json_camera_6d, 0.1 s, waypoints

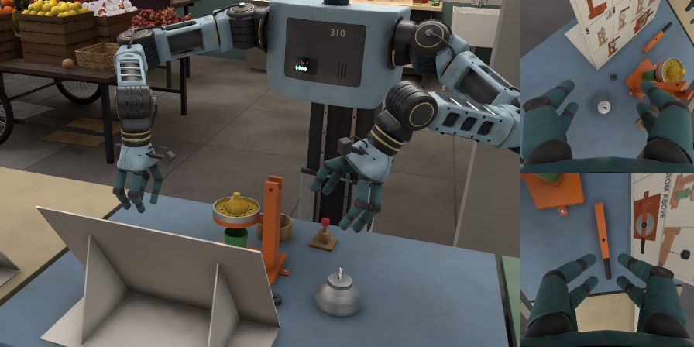R -261 60 1187, -2 93 37, -41 33 -85, 28, tips 19 -22 131, 19 22 131, -19 22 131, -19 -22 131. L 139 57 998, -52 78 36, -43 -60 67, 89, tips 19 52 131, 19 -52 131, -19 -52 131, -19 52 131. Base. Camera 719, 3 -92 -40
{"right": {"position": [-0.261, 0.060, 1.187], "rotation": [0.913, 0.172, -0.370, -0.407, 0.332, -0.851], "gripper": 0.028, "thumb": [0.019, -0.022, 0.131], "index": [0.019, 0.022, 0.131], "middle": [-0.019, 0.022, 0.131], "ring": [-0.019, -0.022, 0.131]}, "left": {"position": [0.139, 0.057, 0.998], "rotation": [-0.738, -0.194, -0.647, -0.433, -0.599, 0.674], "gripper": 0.089, "thumb": [0.019, 0.052, 0.131], "index": [0.019, -0.052, 0.131], "middle": [-0.019, -0.052, 0.131], "ring": [-0.019, 0.052, 0.131]}, "base": [0.000, 0.000, 0.000]}

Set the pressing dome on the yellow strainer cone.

{"right": {"position": [-0.279, 0.063, 1.204], "rotation": [0.952, 0.150, -0.266, -0.303, 0.374, -0.876], "gripper": 0.027, "thumb": [0.019, -0.022, 0.131], "index": [0.019, 0.022, 0.131], "middle": [-0.019, 0.021, 0.131], "ring": [-0.019, -0.021, 0.131]}, "left": {"position": [0.166, 0.135, 1.098], "rotation": [-0.642, -0.024, -0.766, -0.710, -0.357, 0.607], "gripper": 0.088, "thumb": [0.019, 0.052, 0.131], "index": [0.019, -0.053, 0.131], "middle": [-0.019, -0.053, 0.131], "ring": [-0.019, 0.053, 0.131]}, "base": [0.000, 0.000, 0.000]}
